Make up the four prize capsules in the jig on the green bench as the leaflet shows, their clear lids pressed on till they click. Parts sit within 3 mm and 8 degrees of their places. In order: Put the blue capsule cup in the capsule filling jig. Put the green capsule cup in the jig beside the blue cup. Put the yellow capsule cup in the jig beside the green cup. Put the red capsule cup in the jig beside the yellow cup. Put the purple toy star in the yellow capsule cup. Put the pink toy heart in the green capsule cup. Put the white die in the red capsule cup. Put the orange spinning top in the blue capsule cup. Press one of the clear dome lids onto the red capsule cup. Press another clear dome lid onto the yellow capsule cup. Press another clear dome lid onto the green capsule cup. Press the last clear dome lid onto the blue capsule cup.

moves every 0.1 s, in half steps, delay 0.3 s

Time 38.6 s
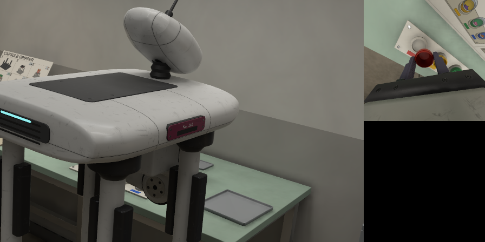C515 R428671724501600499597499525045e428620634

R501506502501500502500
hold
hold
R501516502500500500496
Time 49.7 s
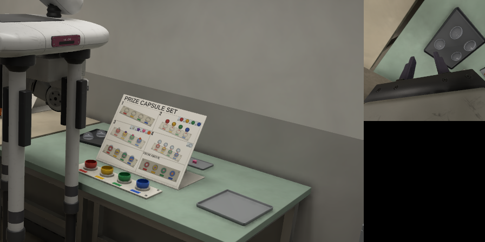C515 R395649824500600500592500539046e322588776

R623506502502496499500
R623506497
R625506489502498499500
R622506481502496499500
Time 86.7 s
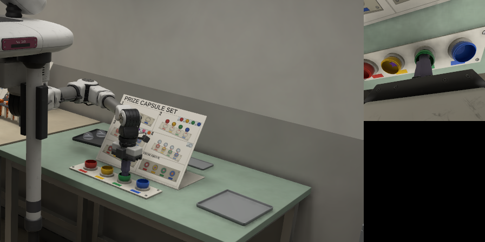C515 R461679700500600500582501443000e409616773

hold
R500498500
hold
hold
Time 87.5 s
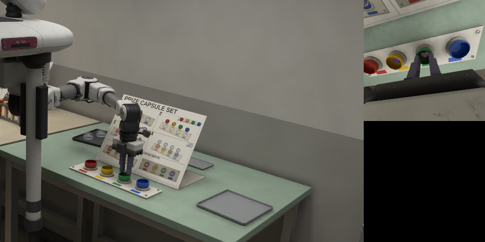C515 R461675700499600500582501443029e409614773

hold
R500478500
R500454500
R501432502
R501414502
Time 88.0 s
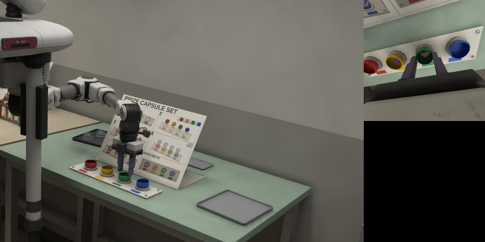C515 R461673700499600500582501443040e409613773

R503394505
R504380507498500501506
R507374512498498501500e490432492
R511374517500494500500e480410487
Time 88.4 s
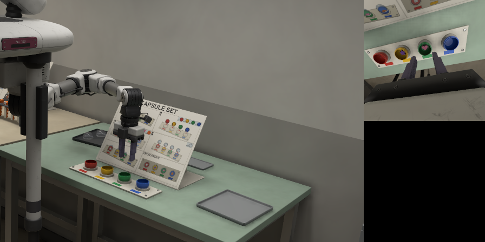C515 R461658700500600501582501443040e408607773

R512374523500480500500e475408483
R517378532500466500500
R528388549500454500500
R536404565500448500500
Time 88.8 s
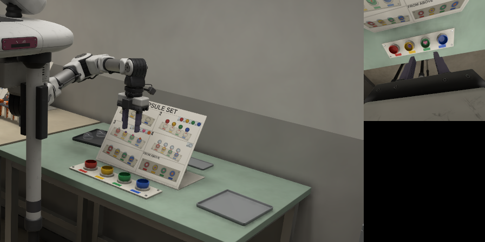C515 R463627704500600500586500449046e404586770

R546436586500446500500
R556470602500446500500
R557492603501452502500
R551500593503462501500
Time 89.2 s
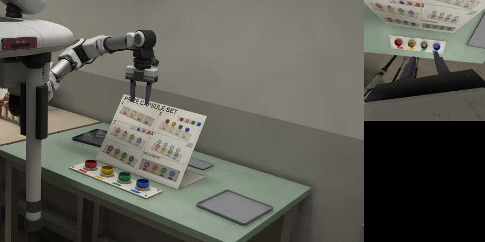C515 R470608715500600499598500478046e401577768

R541502574502474499500
R529504555502484499500
R517504532502492499500
hold
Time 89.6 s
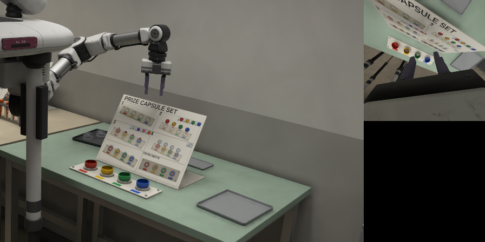C515 R481605735499600499599501510046e401574767

hold
hold
hold
B501500500
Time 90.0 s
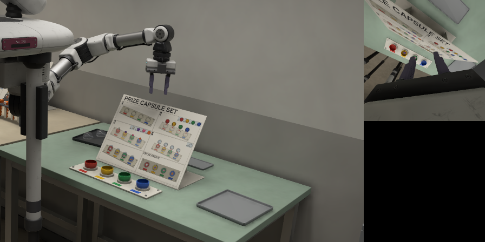C515 R484606741500600499599500516046e402575767

B509502501
B523505503
B538508506
B549510508
B553511508
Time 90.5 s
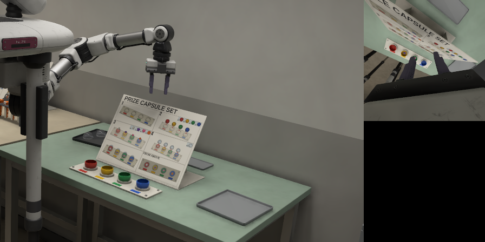C515 R484605742500600500599500516046e402575771

B549510507
B539508505
B525505503
hold
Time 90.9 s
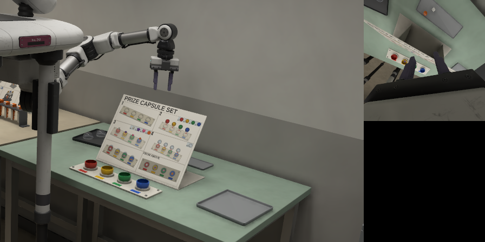C515 R488606767500600500598500518046e406575794

hold
R500500496 B500500500
R505516509500498500500
R513538523500496500500
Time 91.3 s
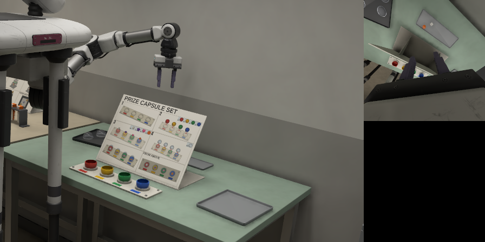C515 R490606778500600499598500519046e407575800

R520554527500492500500
R523566528500490500500
R527586540500484500500
R529602543500480500500
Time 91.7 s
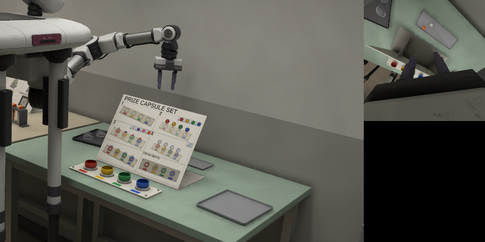C515 R492611780500600500598500521046e408578802

R527608535502478499500
R519612526502478499500
R514614520502478499500
R510616517500478500500
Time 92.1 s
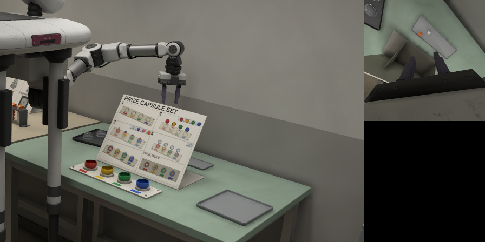C515 R497628787499600499595501531046e410586804

R506612510500480500500
R503604505502482499500
R502588503501486497500
R501570502499492498500
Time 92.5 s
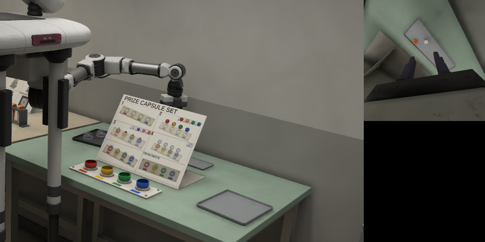C515 R501653792499600500588501547046e411597807

R501548502500496500500
R500528500500496500500
R500514500
R500504500
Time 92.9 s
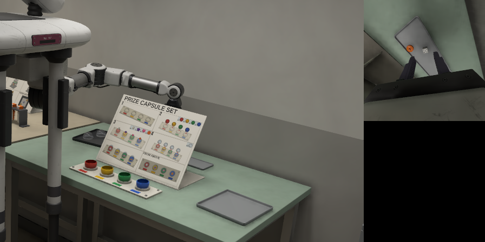C515 R501672793500600500583500556046e412606808

hold
hold
hold
hold
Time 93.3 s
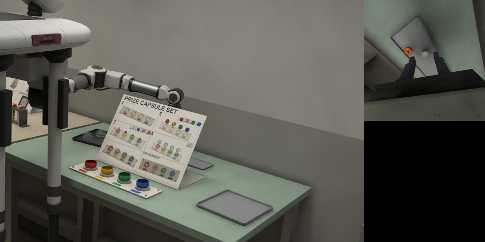C515 R501676793500600500582500557046e412608808

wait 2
R501518502502500499483
R502532503
R502526503
R499512503
R500504500
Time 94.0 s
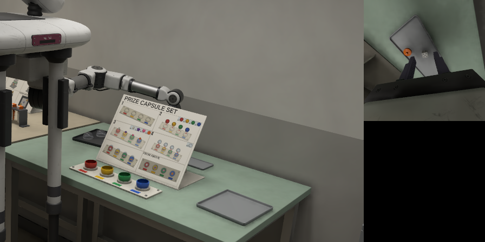C515 R501679793500600500582499557046e412609808

hold
R500500500500500500485
hold
R500500500
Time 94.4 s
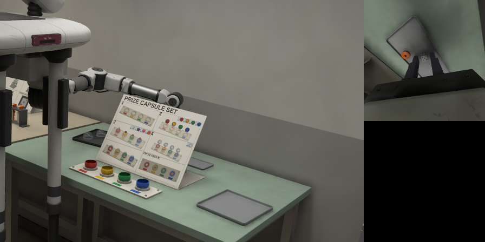C515 R502681794500600501582499557029e412611808

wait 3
R500482500
R499460498
R499436498
R500420500
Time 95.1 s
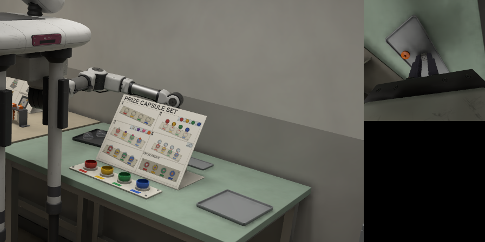C515 R502681794500600501582499557016e413611808

R499402498
R498390497
R496384498
R495384496498504501500
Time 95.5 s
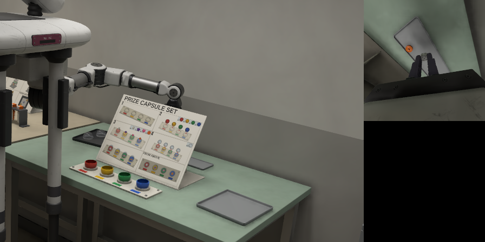C515 R502666794501600501582499557016e411601808

R495384491498514501500
R494386490501522502500
R489386488501530502500
R484388484500534500500
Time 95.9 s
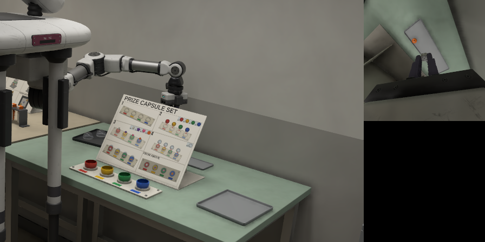C515 R501644793500600500583499556016e411592806

R475394473500536500500
R465406460498534501500
R454442448498530501500
R446478441500524500500
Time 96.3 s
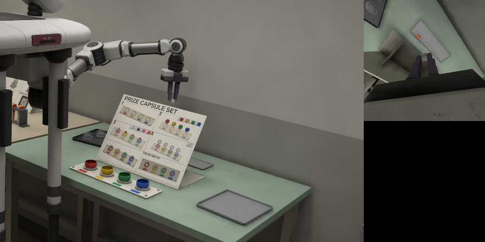C515 R498616789501600501594499534016e410579801

R449498448501516502500
R461502460499510503500
R480502477
hold
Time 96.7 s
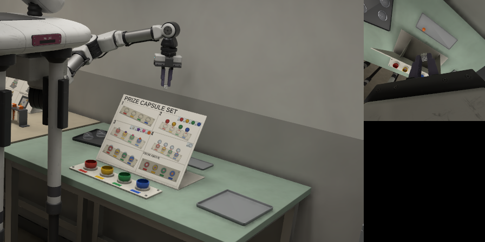C515 R489605779501600501599499515016e405575801

hold
hold
B499501500
B492505499
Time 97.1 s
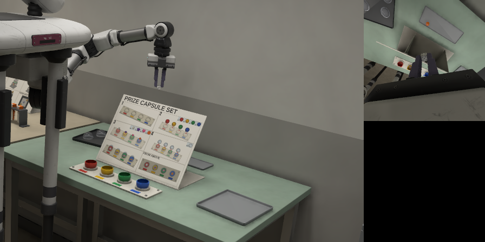C515 R483605774500600500599500511016e402575802

B481514498
B468523498
B460529497
B457530497
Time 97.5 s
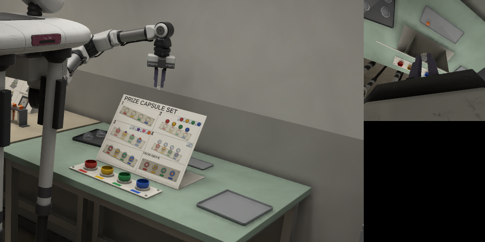C515 R483606773499600500599501511016e401575801

B461527497
B470521498
B483513499
R502504503500500500500
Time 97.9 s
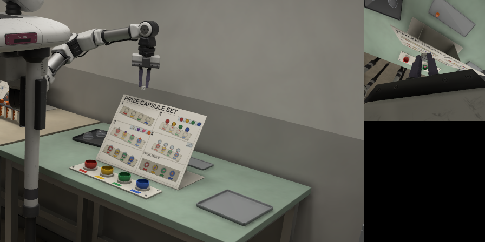C515 R463605761500600500600500510016e381575789

R505504504
hold
hold
hold
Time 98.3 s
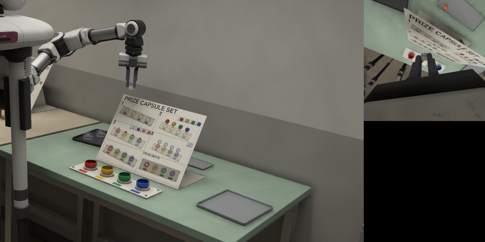C515 R456605758500600501600500510016e375575787

hold
hold
hold
hold
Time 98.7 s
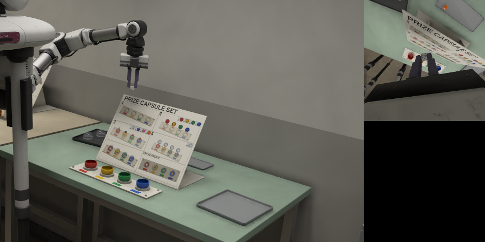C515 R457605758500600500600500510016e376575787

R492516491500504500500
R482534481500506500500
R471552471500512500500
R466566462500518500500
